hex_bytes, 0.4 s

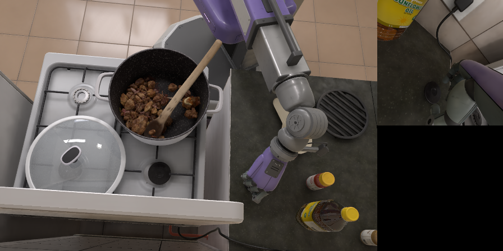R 235 802 120, -18 98 8, -37 1 -93, 28, tips 16 15 107, 16 80 107, 6 37 87, -9 31 78, -18 32 70. Camera 825, 7 95 32, 100 -7 0

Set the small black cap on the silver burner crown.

81185A8977E980A805B33800800800800800800800800800800800800800800800
